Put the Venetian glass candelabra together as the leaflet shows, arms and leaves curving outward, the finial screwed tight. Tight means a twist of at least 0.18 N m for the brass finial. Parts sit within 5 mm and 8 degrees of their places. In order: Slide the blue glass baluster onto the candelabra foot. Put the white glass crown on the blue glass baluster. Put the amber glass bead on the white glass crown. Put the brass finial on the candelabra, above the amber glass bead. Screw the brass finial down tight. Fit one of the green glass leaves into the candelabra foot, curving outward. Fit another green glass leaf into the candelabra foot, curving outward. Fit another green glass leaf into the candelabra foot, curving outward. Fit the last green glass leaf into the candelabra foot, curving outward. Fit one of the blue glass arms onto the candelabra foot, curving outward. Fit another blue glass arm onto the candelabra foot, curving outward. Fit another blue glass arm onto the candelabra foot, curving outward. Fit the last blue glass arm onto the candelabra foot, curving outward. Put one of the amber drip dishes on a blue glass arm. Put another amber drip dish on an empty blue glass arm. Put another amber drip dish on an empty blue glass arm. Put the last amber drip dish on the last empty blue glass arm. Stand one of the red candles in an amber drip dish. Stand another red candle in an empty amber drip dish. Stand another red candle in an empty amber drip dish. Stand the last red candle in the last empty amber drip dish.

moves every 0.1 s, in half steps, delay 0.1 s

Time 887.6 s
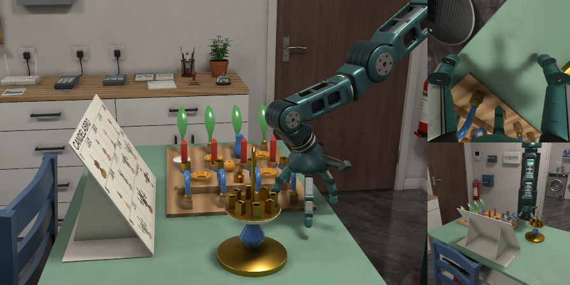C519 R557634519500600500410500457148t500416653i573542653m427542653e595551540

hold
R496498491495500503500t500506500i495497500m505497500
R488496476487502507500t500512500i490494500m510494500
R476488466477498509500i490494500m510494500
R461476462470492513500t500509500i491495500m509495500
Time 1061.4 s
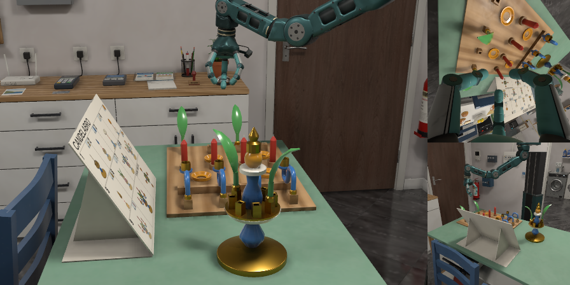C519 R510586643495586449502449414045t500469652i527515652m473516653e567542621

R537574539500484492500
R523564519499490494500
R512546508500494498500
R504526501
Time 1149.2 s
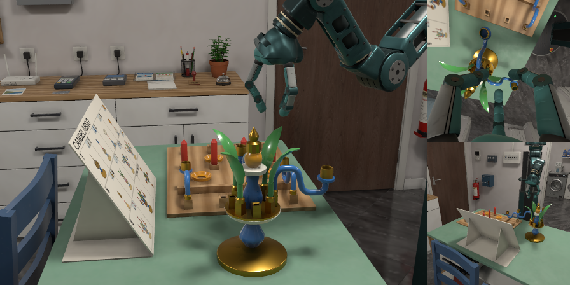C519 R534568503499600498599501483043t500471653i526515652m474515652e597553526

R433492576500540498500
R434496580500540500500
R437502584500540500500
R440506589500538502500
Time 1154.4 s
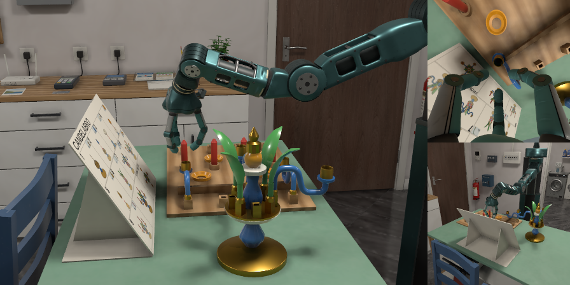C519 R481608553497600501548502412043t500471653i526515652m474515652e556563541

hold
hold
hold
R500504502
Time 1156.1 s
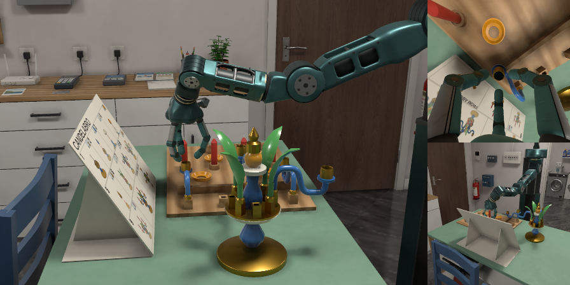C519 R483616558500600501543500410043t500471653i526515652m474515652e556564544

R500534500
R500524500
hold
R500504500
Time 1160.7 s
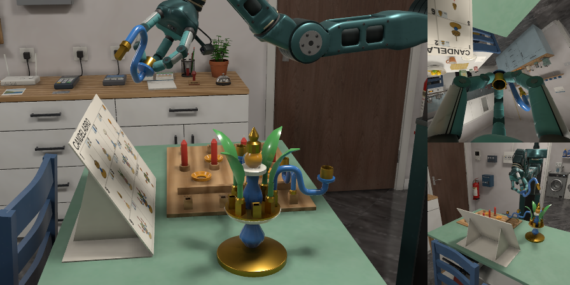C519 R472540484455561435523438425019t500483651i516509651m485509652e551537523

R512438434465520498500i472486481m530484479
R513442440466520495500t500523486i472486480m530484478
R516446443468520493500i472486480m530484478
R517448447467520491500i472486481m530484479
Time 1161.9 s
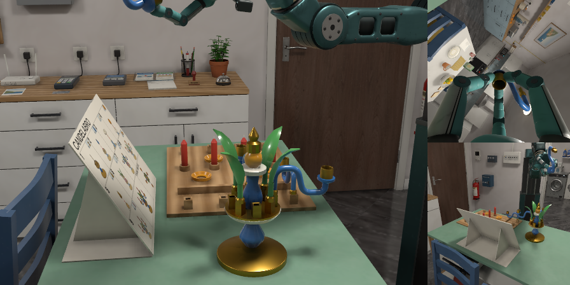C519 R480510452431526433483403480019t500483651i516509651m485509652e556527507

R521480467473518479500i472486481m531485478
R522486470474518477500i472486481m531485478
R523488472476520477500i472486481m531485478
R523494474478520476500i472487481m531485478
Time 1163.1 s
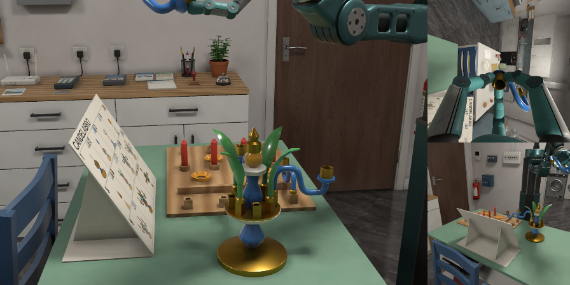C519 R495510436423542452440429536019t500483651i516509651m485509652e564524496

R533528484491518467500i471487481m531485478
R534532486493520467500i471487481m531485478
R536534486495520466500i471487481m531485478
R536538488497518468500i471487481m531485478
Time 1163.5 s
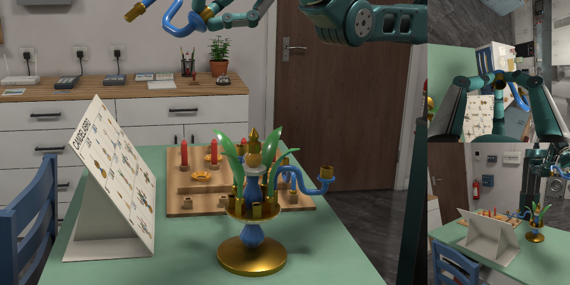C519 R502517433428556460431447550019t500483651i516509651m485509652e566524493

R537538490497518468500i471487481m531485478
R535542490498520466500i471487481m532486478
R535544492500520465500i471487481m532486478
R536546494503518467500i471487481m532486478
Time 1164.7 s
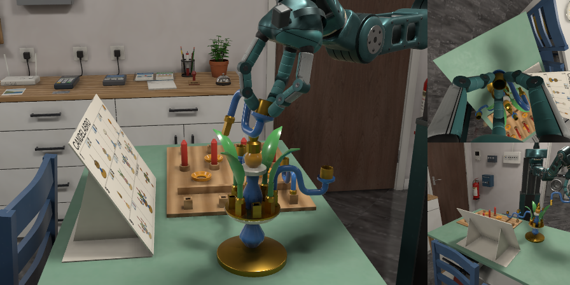C519 R524551430472595487439492579019t500483651i516509651m485509652e570531488

R514594517512520471500i471488481m532486477
R507602523512518473500i471488481m532486477
R500602529511518477500i471488481m532486477
R495596532510514481500i471488481m532486477
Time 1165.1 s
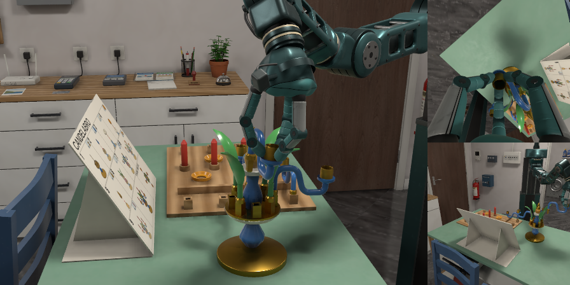C519 R527571434491600498450497587019t500483651i516509651m485509652e569538490

R494580530510510488500i471488481m532486477
R495556522506506492500i471488481m532486477
R497536515i471488481m532486477
R497516507i470488481m532486477
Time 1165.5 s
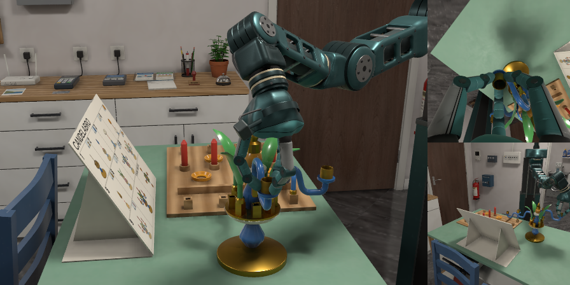C519 R526586440499600504456496590019t500483651i516509651m485509652e568545493

Ri470488481m532486477
Ri470488481m532486477
Ri470488481m533486477
Ri470488481m533486477
Ri470488481m533486477
Ri470488481m533486477
Ri470488481m533486477
R500500502i470488481m533486477
R502500502502502500500i470488481m533486477
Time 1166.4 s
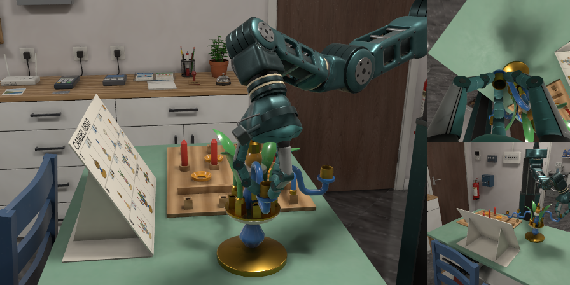C519 R526587440499600504456496590019t500483651i516509651m485509652e568547494

R505500503502504500500i470488481m533486477
R504500501500506500500i470488481m533486477
Ri470488481m533486477
R502500502i470488481m533486477
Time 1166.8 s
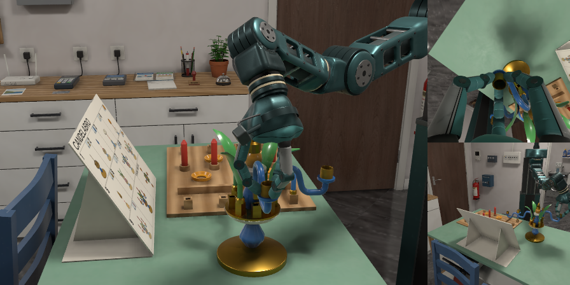C519 R526587440499600504458496591019t500483651i516509651m485509652e568548494

Rt500522488i470488481m533486477
Ri470488481m533486477
Ri470488480m533486476
Ri470488480m533486476
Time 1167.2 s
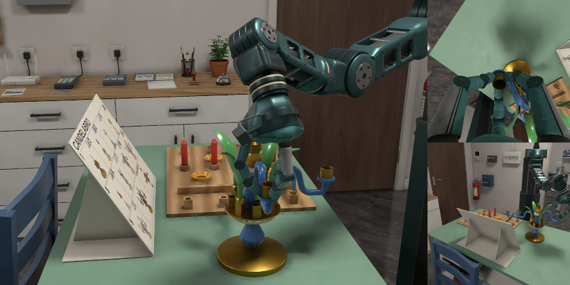C519 R527587441499600504459496591019t500483651i516509651m485509652e569549494

Ri470488480m533486476
Ri470488481m533486476
Ri470488481m533486476
R500500502i470488481m533486476
R500504502i470488481m533486476
R500510502i470488481m533486476
R500512500498500500500i470488481m533486476
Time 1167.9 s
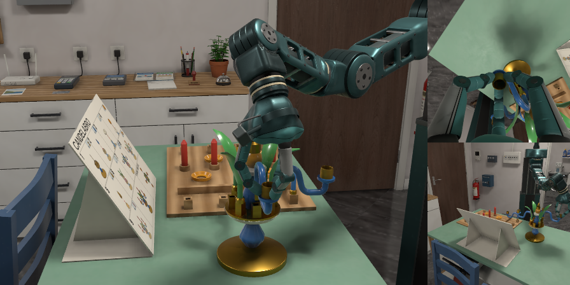C519 R527588441499600504459496591019t500483651i516509651m485509652e569549494

R500514500i470488481m533486476
R500514500i470488481m533486476
R500514500i470488481m533486476
R500516500i470488481m533486476
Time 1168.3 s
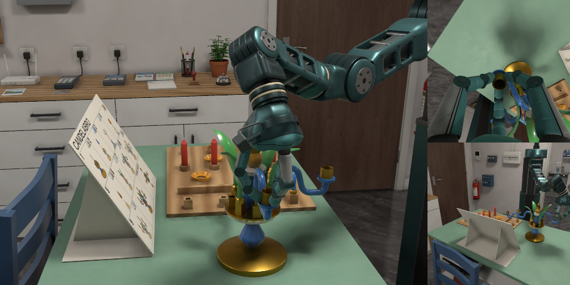C519 R526591441499600503459497591019t500483651i516509651m485509652e569552495

R500520502i470488481m534486476
R500520502i470488481m534486476
R500516502i470488481m534486476
R500510500502500500500i470488481m534487476
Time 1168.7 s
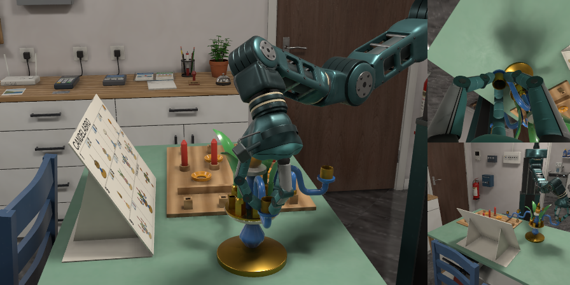C519 R526595441499600503459497591019t500483651i516509651m485509652e569554495

R500504498i470488481m534487476
R500502498504500501500i470488481m533487476
Ri470489481m534487476
R502502500i470489481m534487476
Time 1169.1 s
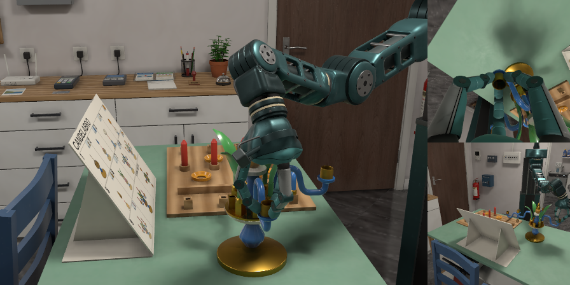C519 R526596440499600505459495591019t500483651i516509651m485509652e569553495

Ri470489481m534487476
Ri470489481m534487476
Ri470489481m534487476
Rt500517491i477490486m526488483
Rt500506498i491497497m510496496
Rt500499500i501500500m499500500
Rt500499500
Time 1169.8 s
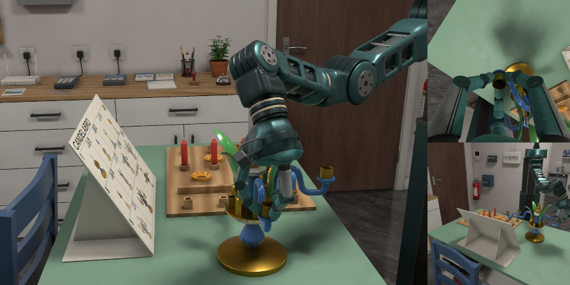C519 R527597440499600505459495591020t500482652i516509652m485509652e570553494

Rt500499499i501501499m499501499
Rt500499499i502501499m499501499
Rt500495500i505503500m495503500
Rt500490500i508505500m492505500
R500496500t500489501i506504501m493504501
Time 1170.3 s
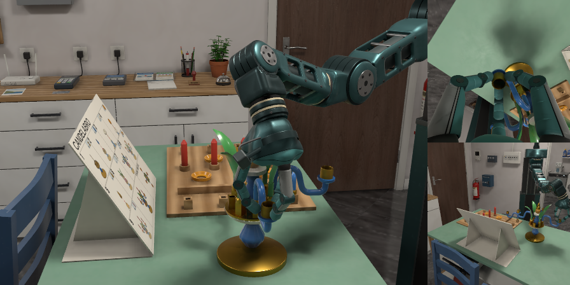C519 R527597440499600505459495591027t500479652i520511651m482510651e570553494

R500478500t500494501
R498458500m498501501
R492440500498500502500t500501500
R484430503499500504500
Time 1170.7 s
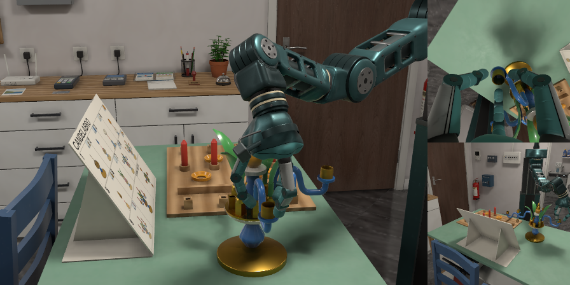C519 R526592441499600505459495591043t500469653i526515652m475514652e569551494

R473422506495500507500
R463418508494500512500
R457420510493500514500
R459424511493500514500
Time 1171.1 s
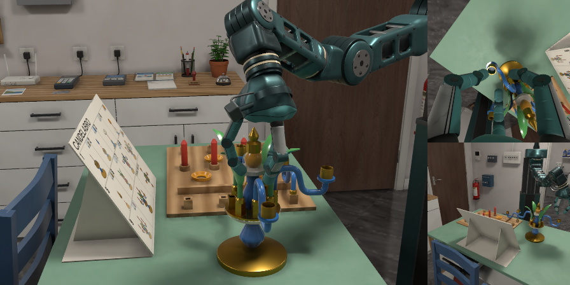C519 R521577441494600502459495591043t500470652i526515652m475515653e566542494

R466438512494500512500
R474452510496500509500
R484474503
R494490499498500502500
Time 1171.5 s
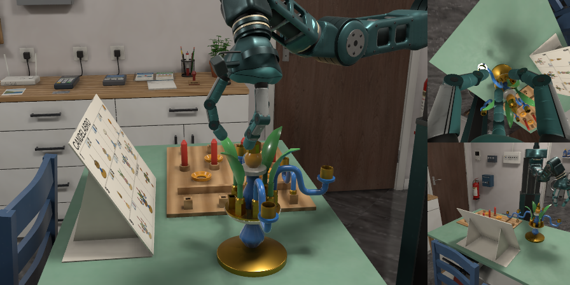C519 R514564444485599498459496591043t500470652i526515652m475515653e564533496

hold
hold
hold
B500500496
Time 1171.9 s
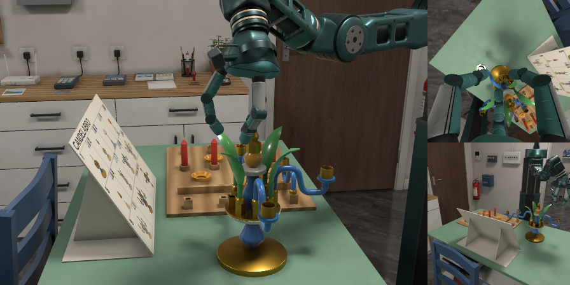C519 R513563443484599498459496591043t500470652i526515652m475515653e564532496

B500500490
B500500482
B500500474
R497500505 B499500467
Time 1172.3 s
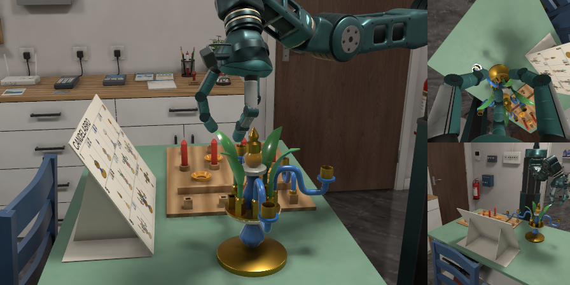C519 R509563448484599498462496593043t500470652i526515652m475515653e562532498

B499500460
B499500454
B499500447
B499500441
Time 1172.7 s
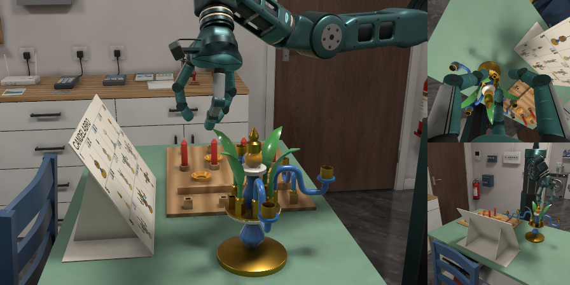C519 R497563466484599500474496596043t500470652i526515652m475515653e556532508

B499500435
R498500502 B499500430
B499500426
R500498502500502500500 B499500422
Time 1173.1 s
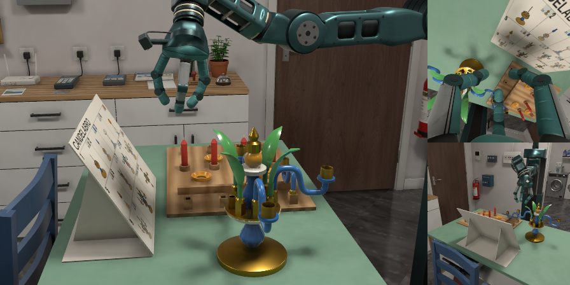C519 R483563497485599503492496600043t500470652i526515652m475515653e549532526

B499500419
B498500416
R500500502 B498500413
B498500412
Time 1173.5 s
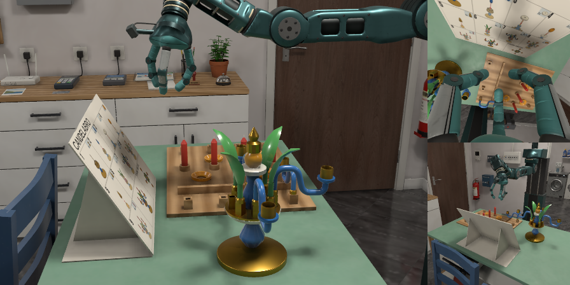C519 R474563537486599507516496599043t500470652i526515652m475515653e545532550

B499500411
B499500410
B499500410
B498500411
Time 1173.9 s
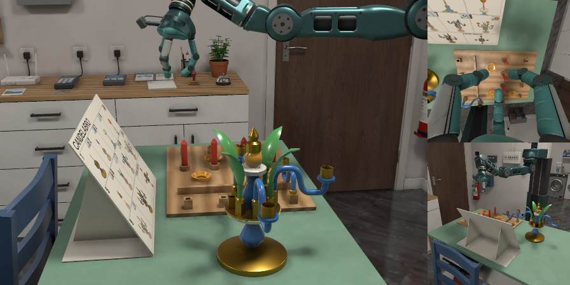C519 R475563583488599510541496591043t500470652i526515652m475515653e547532577

B498500413
B498500416
B499500418
R500500498 B499500421
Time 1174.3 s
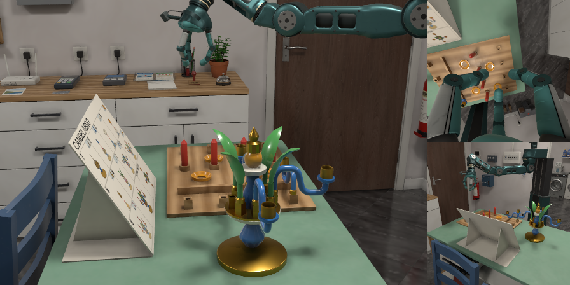C519 R487563625491599513562496579043t500470652i526515652m475515653e556532602

B499500426
B499500431
B499500436
B499500442
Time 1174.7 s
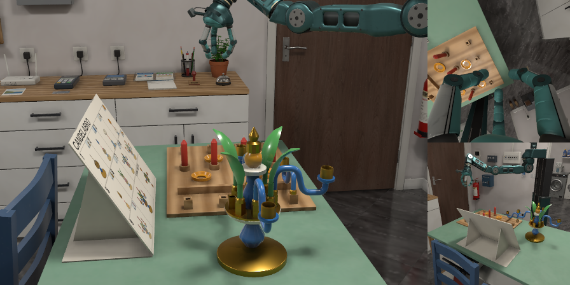C519 R505563657494599514577496564043t500470652i526515652m475515653e568532621

R500500498 B499500448
B499500454
R498500498 B499500461
B499500468
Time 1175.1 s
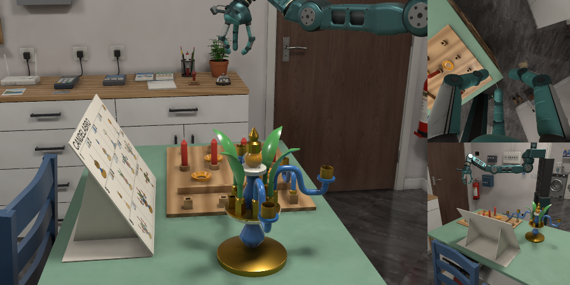C519 R521563677496599515585496552043t500470652i526515652m475515653e579532633

B500500475
R499500496 B500500483
R497500497500498500500 B500500490
B498500494
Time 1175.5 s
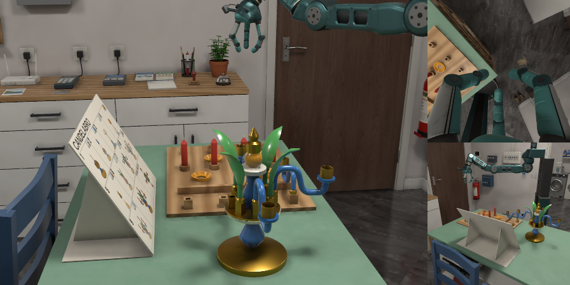C519 R530563685497599515588496547043t500470652i526515652m475515653e585532638

B493500488
B486500475
R506496499 B478501458
B471501444
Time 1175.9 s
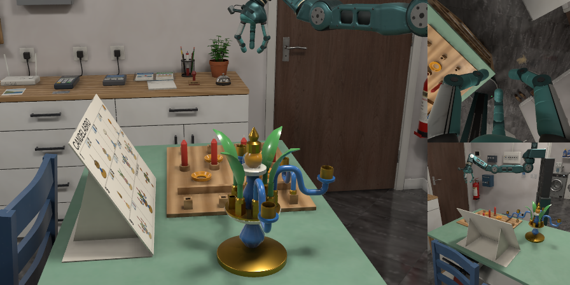C519 R537563688498599515590495543043t500470652i526515652m475515653e590532638

R510496500 B465502434
R506498499 B461503427
B459503422
B459503423
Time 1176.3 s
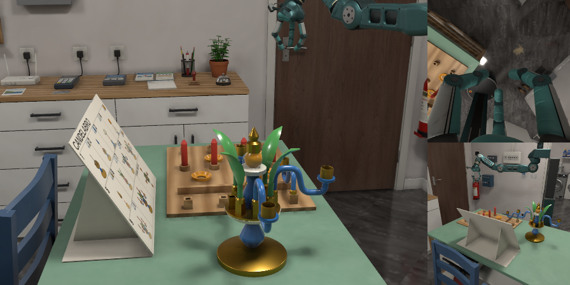C519 R574563696500599516597496525043t500470652i526515652m475515653e613532637

B460503426
B463503431
B467502439
B473502451
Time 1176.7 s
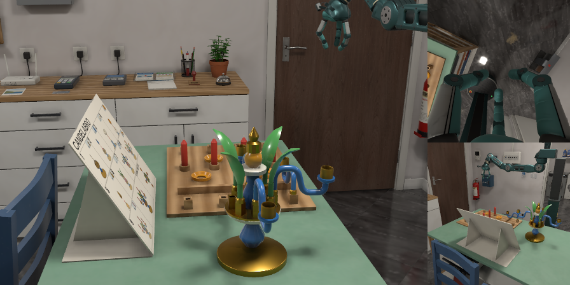C519 R613563695503599515600496504043t500470652i526515652m475515653e640532630

B480501464
R495502503 B488501479
R493504504 B495500495
R493504504 B494500511
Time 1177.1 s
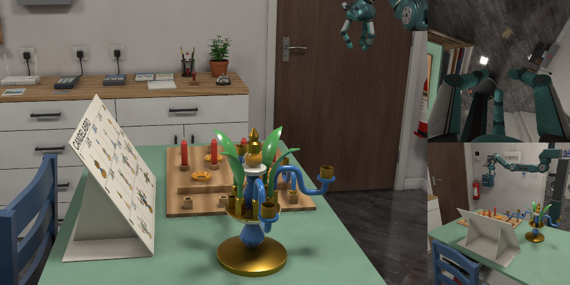C519 R630562692505599515600496495043t500470652i526515652m475515653e653532624

B487500527
R495498497 B478500542
B471499556
B465498567
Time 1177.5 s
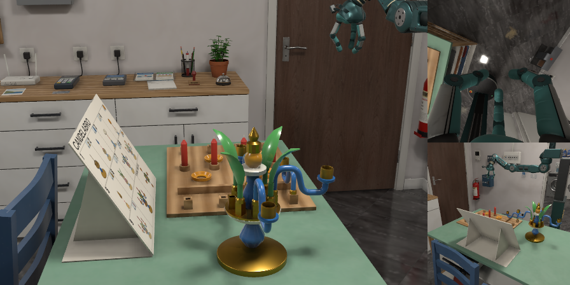C519 R616563684504599515600496503043t500470652i526515652m475515653e648532618

R496496493 B461498575
B460497578
R500502502 B460497579
B461497575
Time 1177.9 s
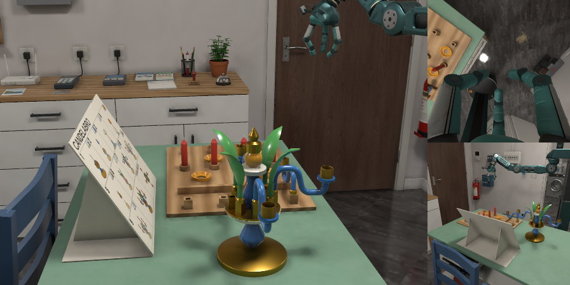C519 R586563652501599516597496524043t500470652i526515652m475515653e631532597

B465498566
B470498556
R503500503 B477499543
R502504508 B485499528
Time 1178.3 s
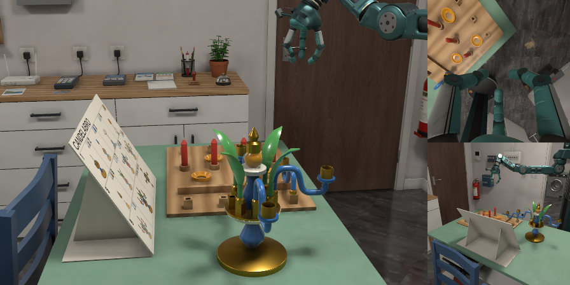C519 R567562621498599516591496541043t500470652i526515652m475515653e620532574

R502504510
R502504510
hold
hold
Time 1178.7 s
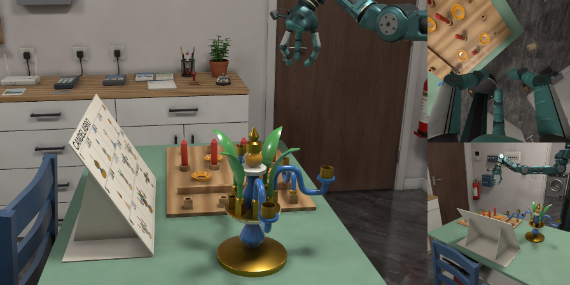C519 R564563617497599515590496544043t500470652i526515652m475515653e619532568

hold
hold
hold
hold
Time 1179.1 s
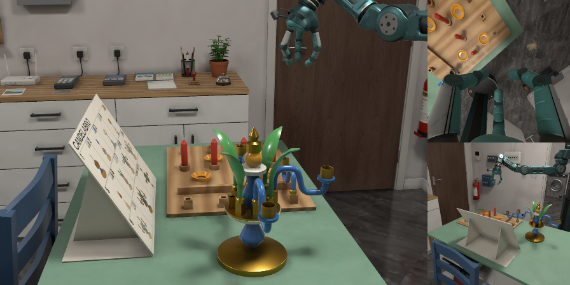C519 R565563617497599515590496544043t500470652i526515652m475515653e619532568

R498502502
hold
hold
R500506502505492497500
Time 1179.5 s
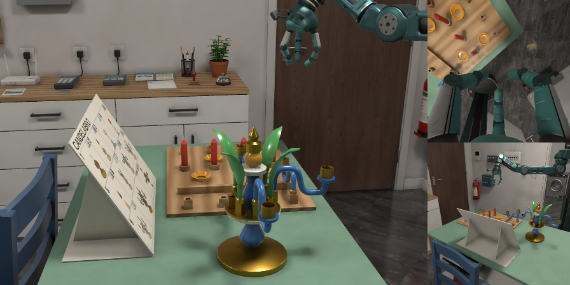C519 R565563617497599515590496544043t500470652i526515652m475515653e619532568

R501514506511484493500
R498522509516478490500
R494522512520474489500
R490520510522470489500
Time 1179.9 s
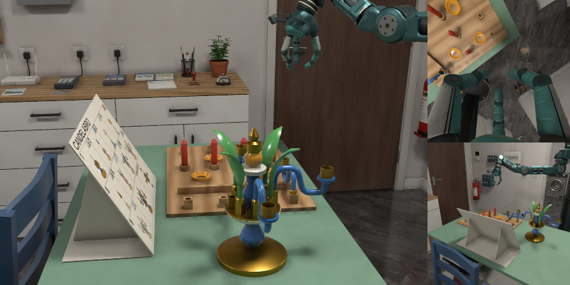C519 R564566618500597523584487553043t500470652i526515652m475515653e618533567

R490516510520468489500
R487514507521468491500
R485512507521468491500
R483512506521468491500
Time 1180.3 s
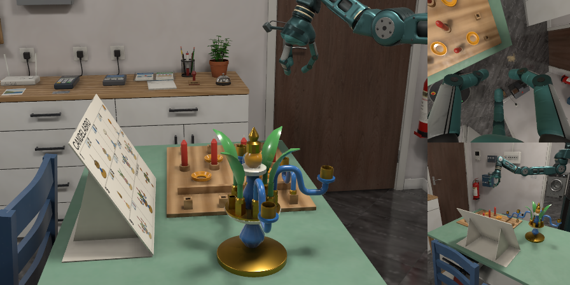C519 R562569621499593538569473568043t500470652i526515652m475515653e615534565

R482510504520466489500
R482510502518466490500
R480506500519466492500
R479506499517466492500
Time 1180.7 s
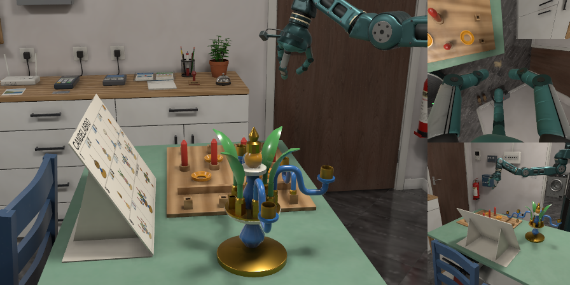C519 R558571622495587549549459577043t500470652i526515652m475515653e613536562

R479506497516466490500
R479508497516466490500
R476506493516466490500
R475506491516466490500
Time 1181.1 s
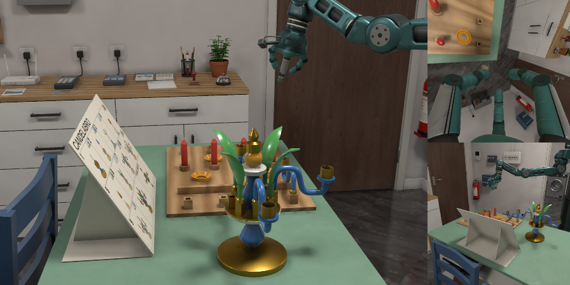C519 R554572622487581557526447581043t500470652i526515652m475515653e610538560

R475504489514466491500
R475506487514466491500
R474506485514466491500
R476508485514464489500
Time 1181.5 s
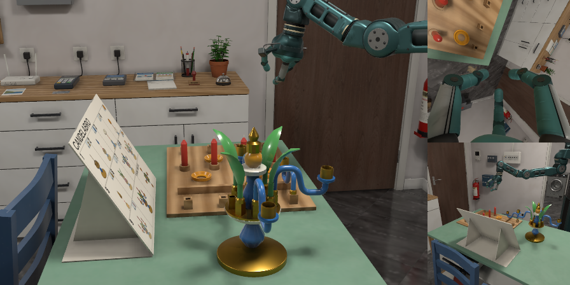C519 R548573620478576561502437578043t500470652i526515652m475515653e608540557

R476508483512464489500
R475508481512464489500
R477508479512464489500
R476508477512464489500
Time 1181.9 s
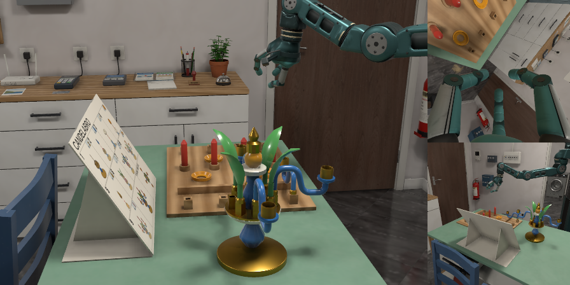C519 R543575616468572561478432569043t500470652i526515652m475515653e606542554

R476508477512466489500
R476508477512466489500
R476508475510464490500
R477510472510464490500
